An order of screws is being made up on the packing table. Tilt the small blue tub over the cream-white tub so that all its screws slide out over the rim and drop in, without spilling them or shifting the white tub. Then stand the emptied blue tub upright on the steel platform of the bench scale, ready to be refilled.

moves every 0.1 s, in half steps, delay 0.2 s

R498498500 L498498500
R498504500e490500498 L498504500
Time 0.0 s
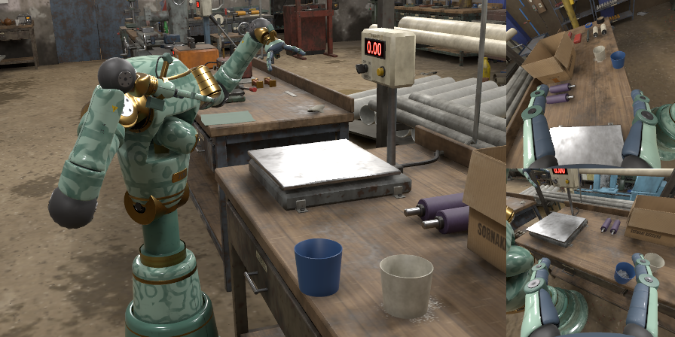C517 R468551548571537560566497425083t500451596i500549597e412592513 L518550659537541417409535477083t500550596i500451597e465579713

R498518502e474506498 L498518500e479500504
R498536502e468520499 L498536502e466504506
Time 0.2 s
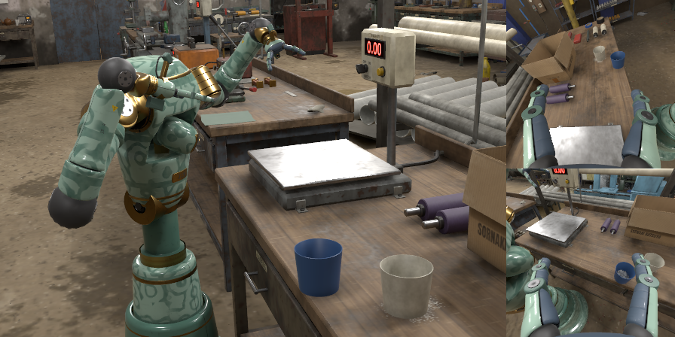C517 R468552548571537560566497425083t500451596i500549597e411592513 L519550659537541417409535477083t500550596i500451597e465580713

R496548499e471532501 L496546501e469516505
R498548500e478538500 L498548500e480526501
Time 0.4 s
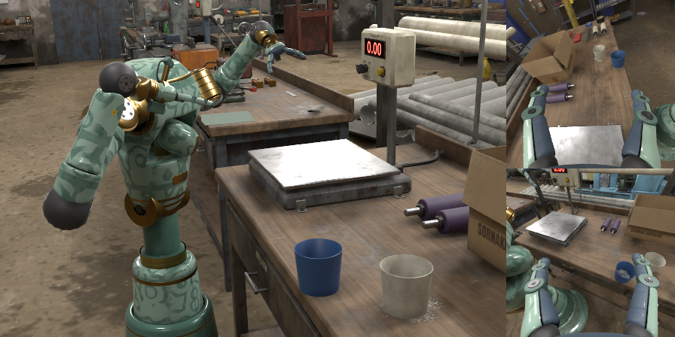C517 R468556548571537560566497425083t500450596i500549597e408594513 L519554659537541417409535477083t500550596i500451597e461580714

R498544500e486536500 L500544500e486528500
R498540502e488532498 L498538500e490530498
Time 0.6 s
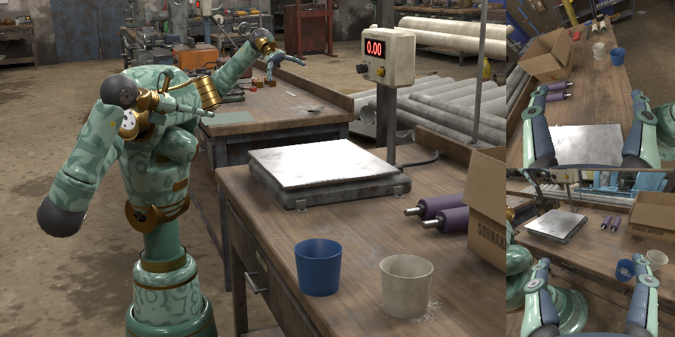C517 R468561548571537560566497425083t500450596i500549597e405598513 L519560659537541417409535477083t500550596i500451597e459583714

R498534502e490528496 L496534501e494530499
R496524501e491518492 L496524501e498526500
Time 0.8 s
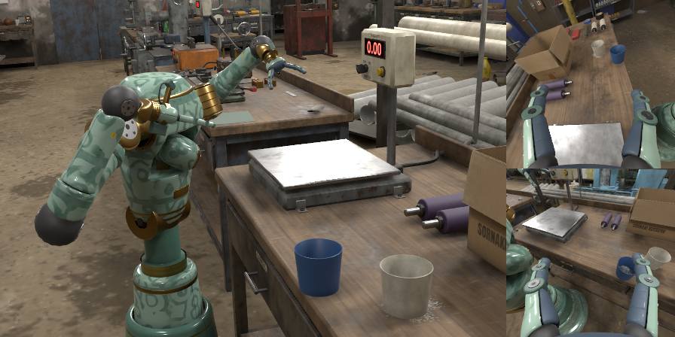C517 R468566548571537560566497425083t500451596i500549597e404602513 L519564659537541417409535477083t500550596i500451597e458586714

Re493506495 Le500512500
L498500502
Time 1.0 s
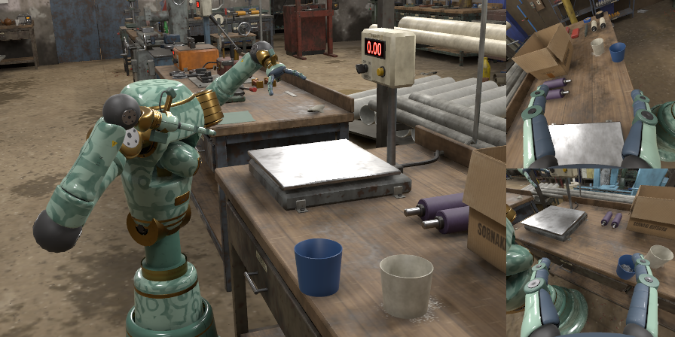C517 R468569548571537560566497425083t500450596i500549597e403605513 L518567659537541417409535477083t500550596i500451597e457589714

hold
hold
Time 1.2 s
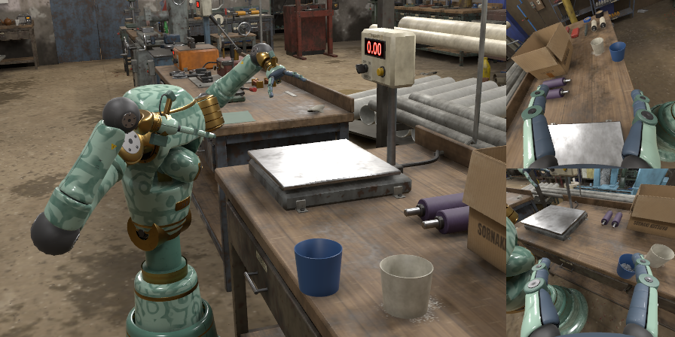C517 R468569548571537560566497425083t500450596i500549597e403604512 L518567659537541417409535477083t500550596i500451597e458589714

hold
Rt500499500i500501500
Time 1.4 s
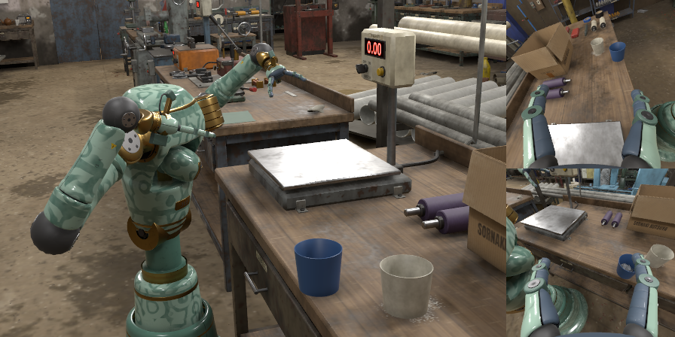C517 R468569548571537560566497425083t500450596i500549597e403604512 L518567659537541417409535477083t500550596i500451597e457589714

Rt500494497i500506497
Rt500486492i500514492
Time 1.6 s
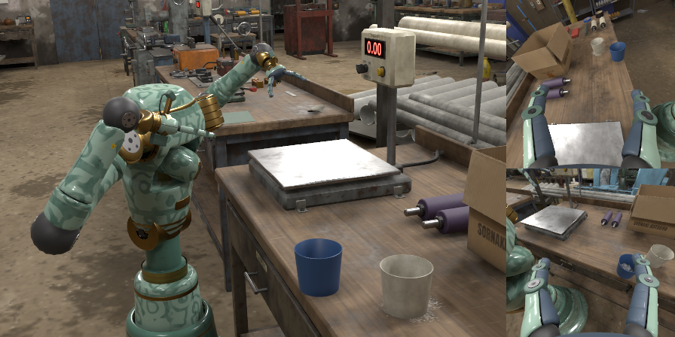C517 R468569548571537560566497425083t500450596i500549597e403604512 L518568659537541417409535477083t500550596i500451597e457589714

R498498502t500481486i500520486
Rt500483486i500518486
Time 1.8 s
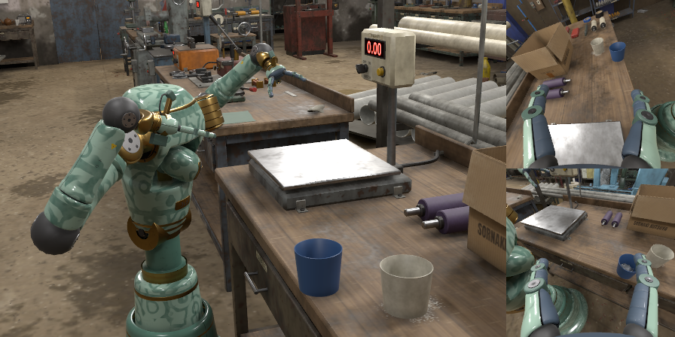C517 R468569548571537560566497425083t500444593i500555594e403604512 L518568659537541417409535477083t500550596i500451597e457589714

Ri500512489
hold
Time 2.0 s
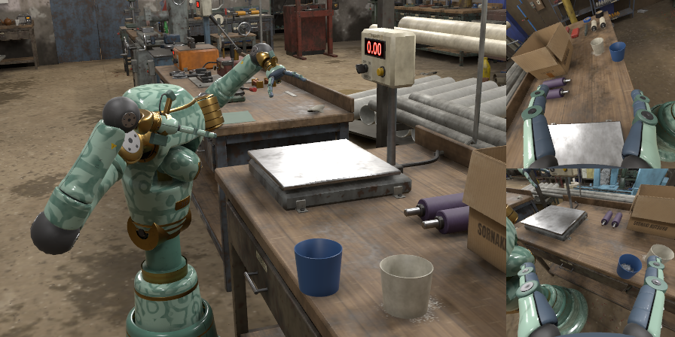C517 R468569548571537560566497425083t500432584i500568585e403604512 L518568659537541417409535477083t500550596i500451597e457589714

hold
Ri500501499
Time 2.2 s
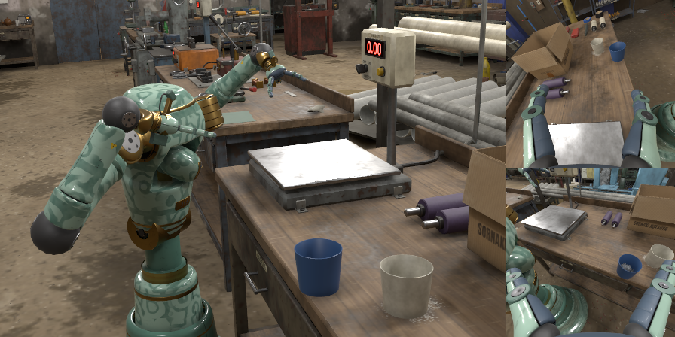C517 R468569548571537560566497425083t500427580i500573580e403604512 L518568659537541417409535477083t500550596i500451597e457589714

R505500497500502500500t500507506i500492507
R526500488500508500500t500512510i500488510
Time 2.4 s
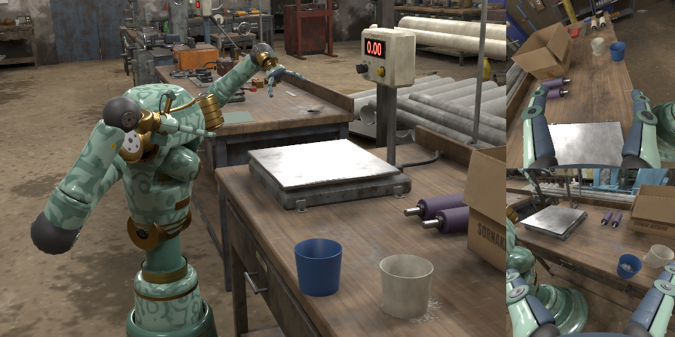C517 R468569548571537560566497425083t500427580i500573580e403604512 L518568659537541417409535477083t500550596i500451597e457589714

R550502480500514502500i500488509
R571506474499520504500t500507505i500489507
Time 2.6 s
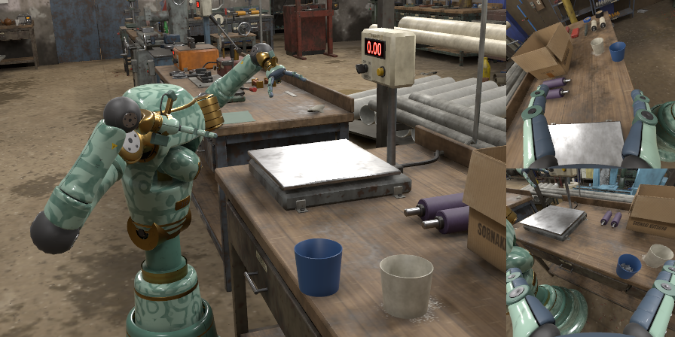C517 R471569547572537559564497423083t500433585i500567585e402603512 L518568659537541417409535477083t500550596i500451597e457589714

R583512468499524504500i500492505e511450484
R587524466499526504500t500506504e539480486
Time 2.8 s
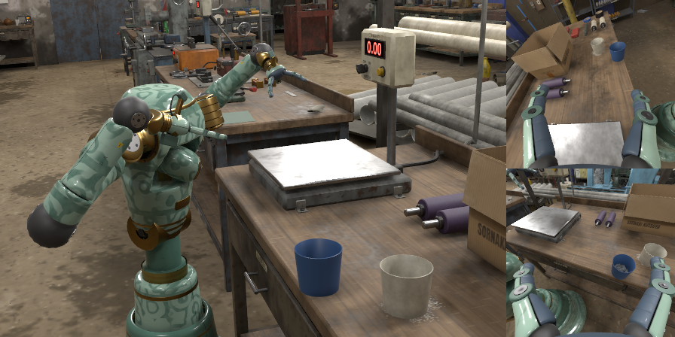C517 R478570544575538553558498419083t500439589i500560590e402597510 L518568659537541417409535477083t500550596i500451597e457589714

R586538470499526504500t500510506i500494503
R581554477499526504500t500502501i500502499
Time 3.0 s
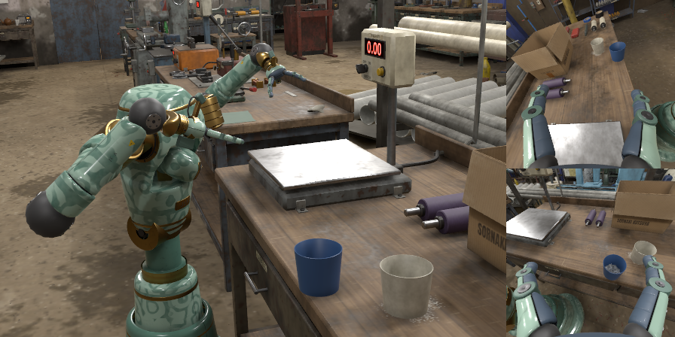C517 R488572540580539546550499414083t500441591i500556593e406594509 L518568659537541417409535477083t500550596i500451597e457589714

R569568486499526504500t500500501i500501500
R552582495499526504500t500498499i500501500
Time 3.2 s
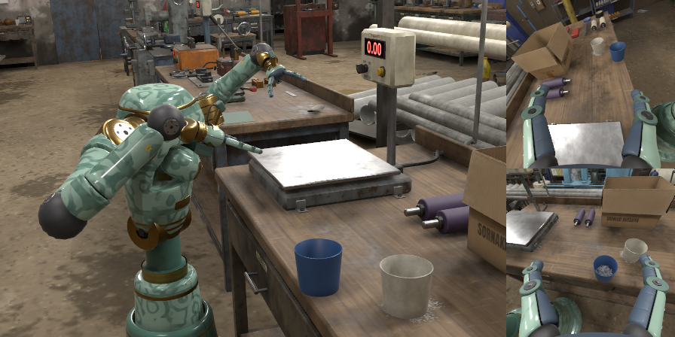C517 R497578537583541538542499409083t500446594i500554593e412596508 L519568659537541417409535477083t500550596i500451597e457589714

R536592502499526504500
R521598508499526504500
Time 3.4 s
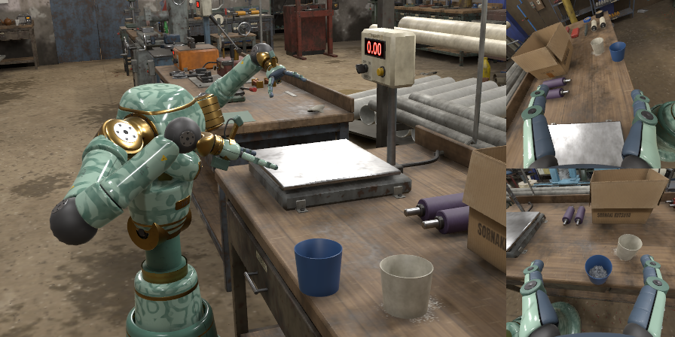C517 R504586536586542530533500406083t500444593i500556593e414600509 L519568659537541417409535477083t500550596i500451597e457589714

R512602512499526504500
R504602515499526504500
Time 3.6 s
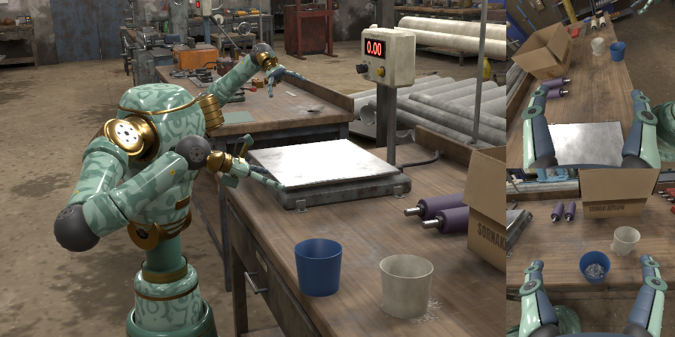C517 R506597537587544521524500403083t500445593i500556593e414604510 L518568659537541417409535477083t500550596i500451597e457589714

R500598514499526504500
R500590512497524504500
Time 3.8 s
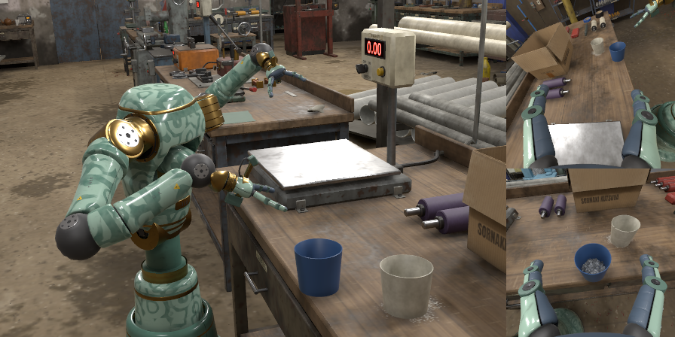C517 R507608538588545513514501401083t500444593i500555593e413610513 L518568659537541417409535477083t500550596i500451597e457589714

R500580510498518502500
R503570507
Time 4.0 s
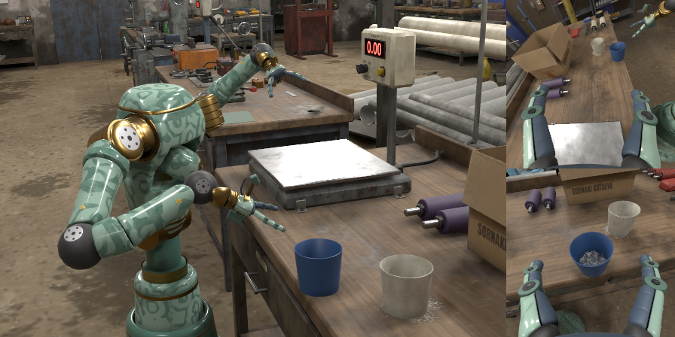C517 R507618540588547505505500400083t500444593i500555593e413617517 L518568659537541417409535477083t500550596i500451597e457589714

R504554503
R502528500500502500500
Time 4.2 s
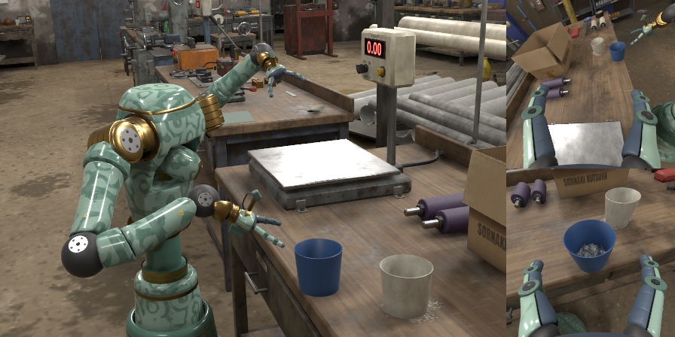C517 R508626540588547502502500400083t500444593i500555593e412622520 L518568660537541417409535477083t500550596i500451597e457589714

hold
R498498500500500500500
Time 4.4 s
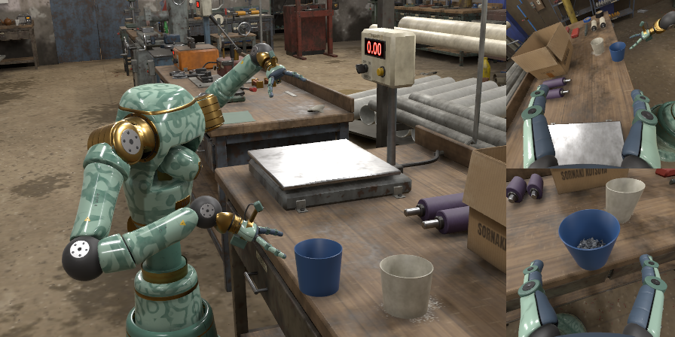C517 R508630541588547501501500400083t500444593i500555593e412623522 L518568659537541417409535477083t500550596i500451597e457589714

hold
hold
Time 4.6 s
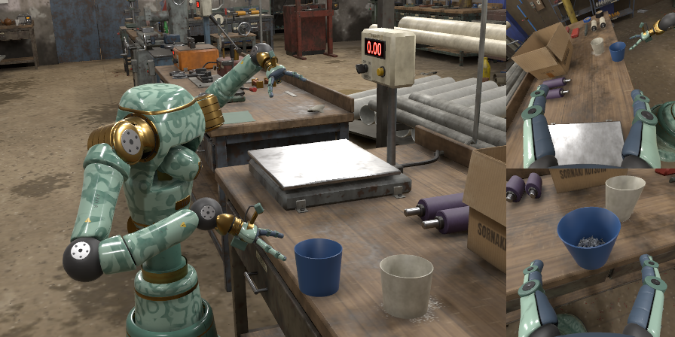C517 R508630541588547501501500400083t500444593i500555593e412624522 L518568660537541417409535477083t500550596i500451597e457589714

hold
hold
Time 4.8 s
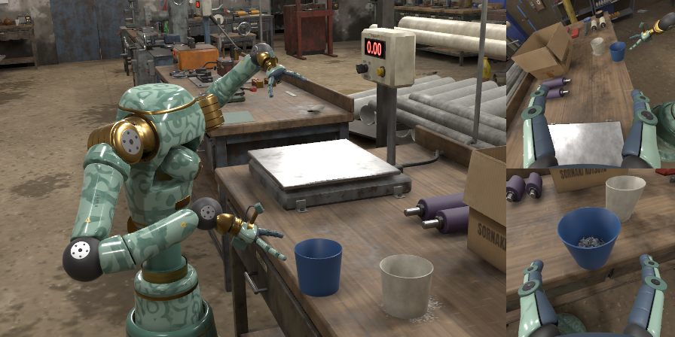C517 R508630541588547501501500400083t500444593i500555593e412623522 L518568660537541417409535477083t500550596i500451597e457589714

hold
R496498499
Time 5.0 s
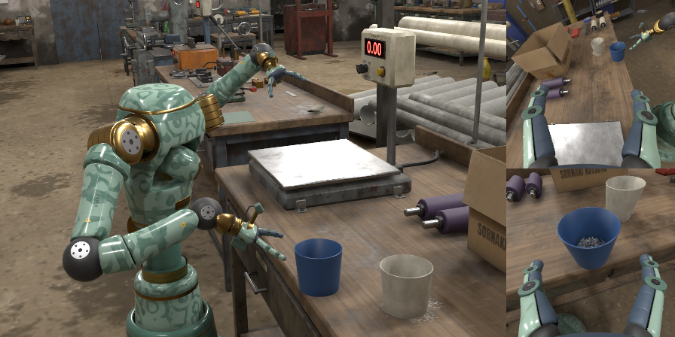C517 R508630541588547501501500400083t500444593i500555593e412623522 L518568660537541417409535477083t500550596i500451597e457589714

hold
hold
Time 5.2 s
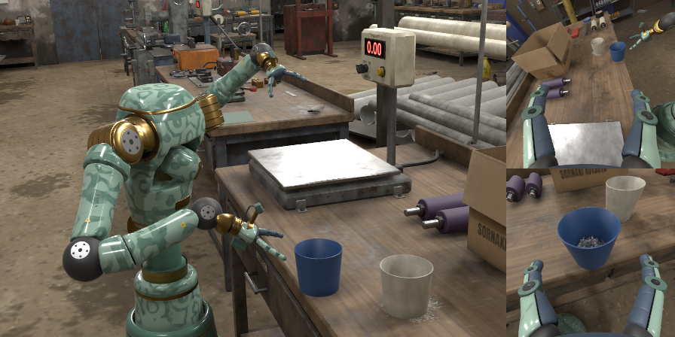C517 R508630540588547501501500400083t500444593i500555593e411623521 L518568660537541417409535477083t500550596i500451597e457589714

R514520500
R532542501
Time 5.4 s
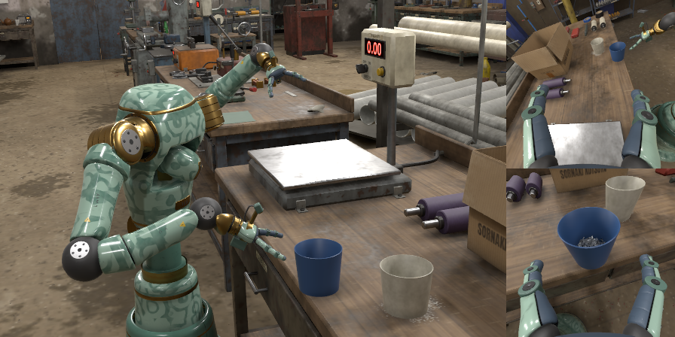C517 R508630540588547501501500400083t500444593i500555593e411623521 L518568660537541417409535477083t500550596i500451597e457589714

R544552504
R548550504e541526519
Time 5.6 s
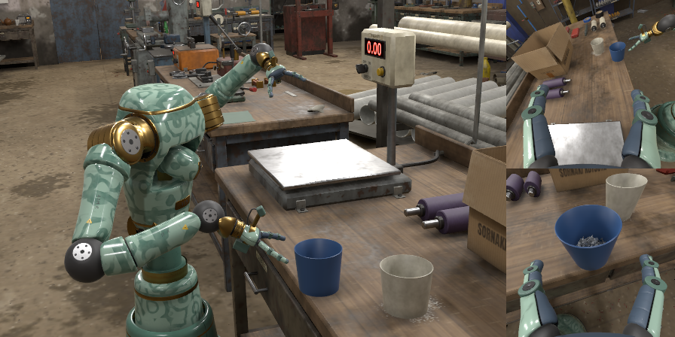C517 R512634540588547501501500400083t500444593i500555593e414626523 L518568659537541417409535477083t500550596i500451597e457589714

R546542502
R540532501
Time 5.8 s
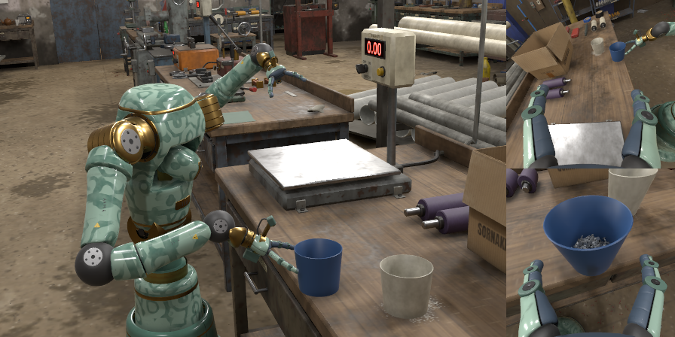C517 R517640541588547501501500400083t500444593i500555593e418629526 L519568660537541417409535477083t500550596i500451597e457589714

R533522500
R524516500
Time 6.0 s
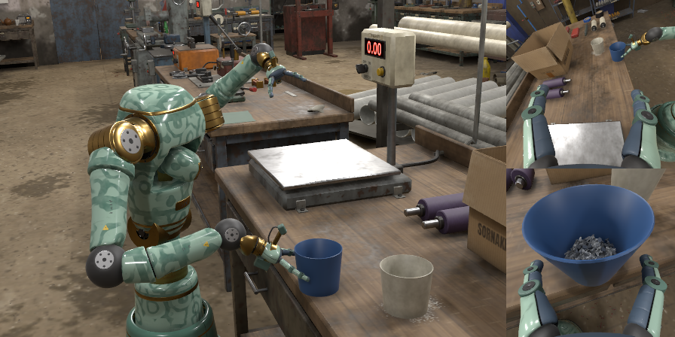C517 R522644541588547501501500400083t500444593i500555593e422631528 L519568660537541417409535477083t500550596i500451597e457589714

R514508500 L496498499
hold
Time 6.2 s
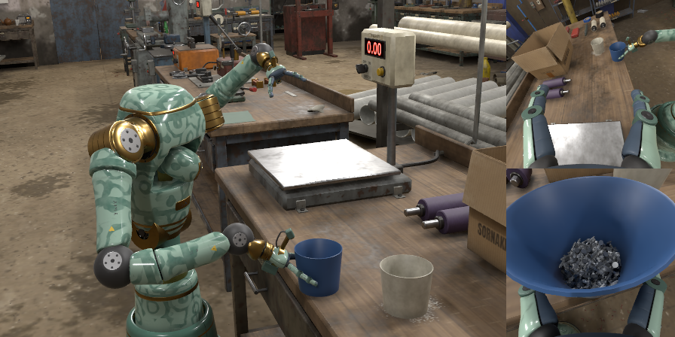C517 R525646541588547501501500400083t500444593i500555593e425632529 L519568660537541417409535477083t500550596i500451597e457589714

hold
hold
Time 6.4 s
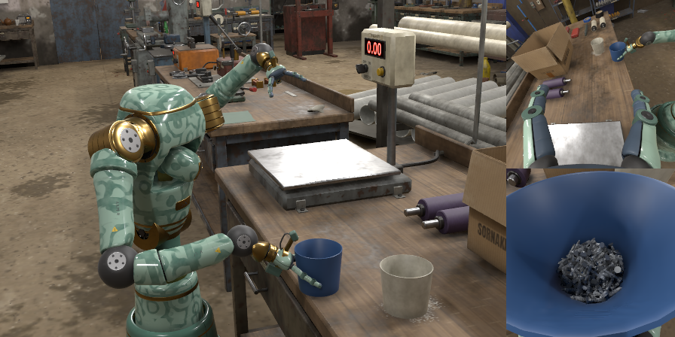C517 R526646541588547501501500400083t500444593i500555593e426632529 L518568660537541417409535477083t500550596i500451597e457589714

Rt500508503i500494503
hold
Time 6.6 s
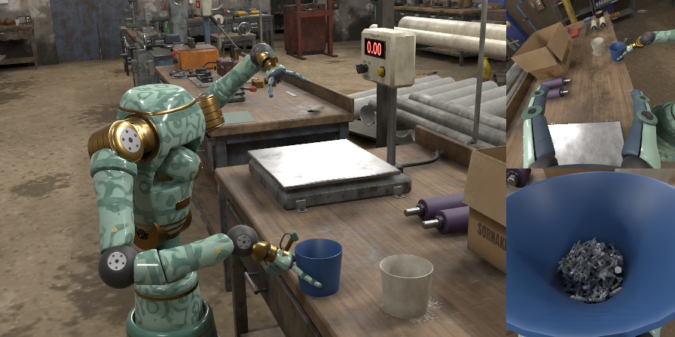C517 R526646541588547501501500400083t500444593i500555593e426632529 L518568660537541417409535477083t500550596i500451597e457589714

Rt500506503i500494503
Rt500502501i500493503
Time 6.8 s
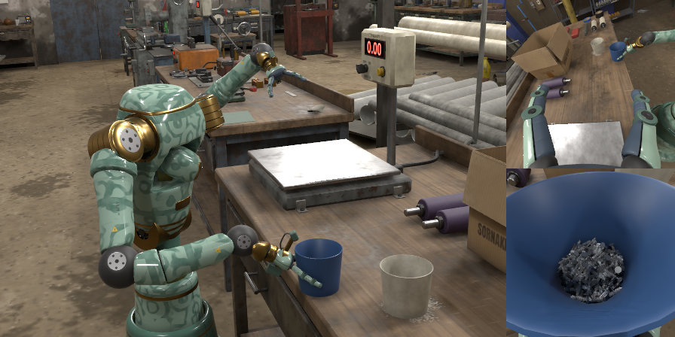C517 R526646541588547501501500400083t500450595i500552595e426632529 L518568660537541417409535477083t500550596i500451597e457589714

Rt500503502i500488504
Rt500505502i500488504
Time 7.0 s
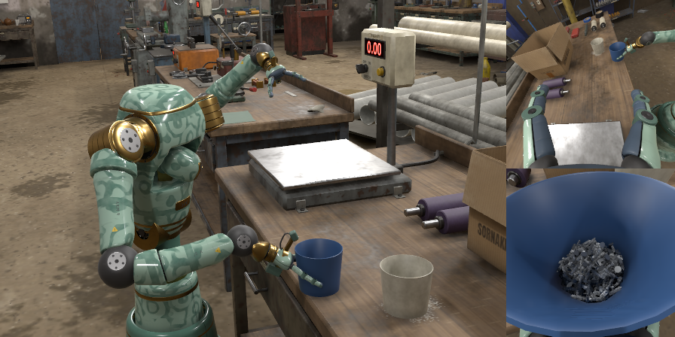C517 R526646541588547501501500400083t500451596i500551596e426632529 L518568660537541417409535477083t500550596i500451597e457589714

Rt500511503i500485504
Rt500513504i500484504
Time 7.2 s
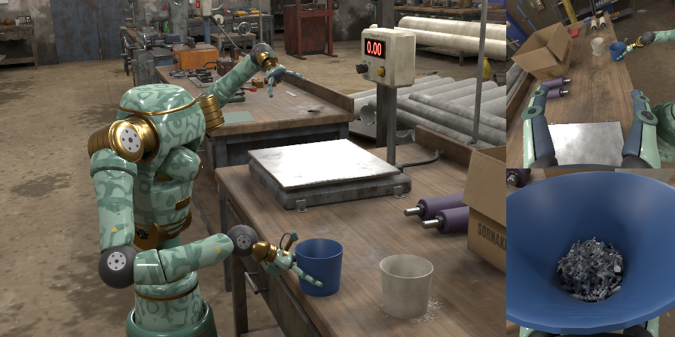C517 R526646541588547501501500400083t500450596i500549597e426632529 L518568660537541417409535477083t500550596i500451597e457589714

Rt500513504i500482504
Rt500514504i500479504
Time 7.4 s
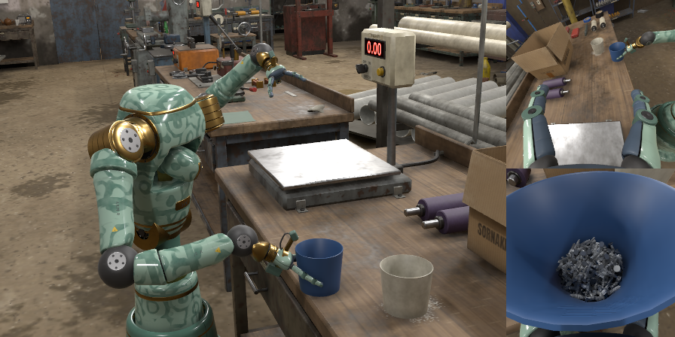C517 R526646541588547501501500400083t500452596i500548597e426632529 L518568660537541417409535477083t500550596i500451597e457589714

Rt500515503i500477504
Rt500516503i500475504
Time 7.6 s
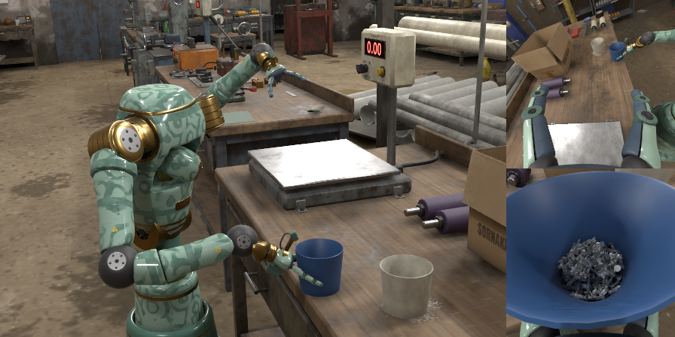C517 R526646541588547501501500400083t500453597i500548597e426632529 L518568660537541417409535477083t500550596i500451597e457589714

Rt500517503i500473503
Rt500518503i500471503
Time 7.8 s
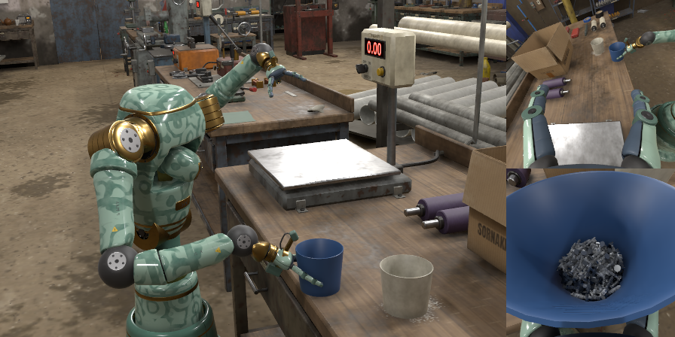C517 R526646541588547501501500400083t500453597i500548597e426632529 L518568660537541417409535477083t500550596i500451597e457589714

Rt500520503i500469503
Rt500521504i500467503
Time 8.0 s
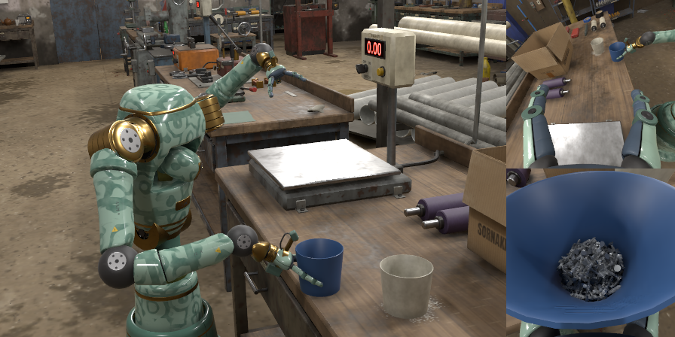C517 R526646541588547501501500400083t500453597i500548597e426632529 L518568660537541417409535477083t500550596i500451597e457589714

Rt500522503i500465502
Rt500524503i500463502
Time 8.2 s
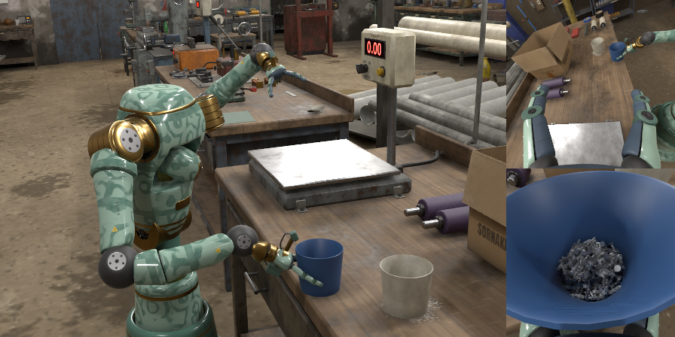C517 R526646541588547501501500400083t500453597i500548597e426632529 L518568660537541417409535477083t500550596i500451597e457589714

Rt500525503i500461501
Rt500527503i500459500
